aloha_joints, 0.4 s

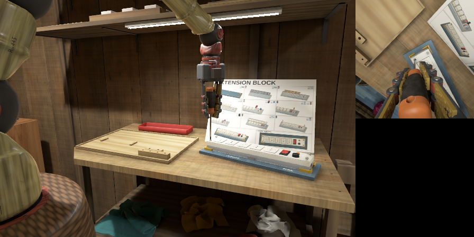R joints 4 24 23 72 0 61 111, 698 -50 957, 0 0 -100, 90 -43 0, 27. Torso joints 140. Base. Camera -48 -530 1130, 74 64 -21, 65 -76 -2
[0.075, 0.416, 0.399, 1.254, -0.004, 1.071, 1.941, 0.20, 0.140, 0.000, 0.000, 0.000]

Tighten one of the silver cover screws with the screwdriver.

[0.074, 0.417, 0.400, 1.255, -0.007, 1.066, 1.825, 0.00, 0.140, 0.000, 0.000, 0.000]
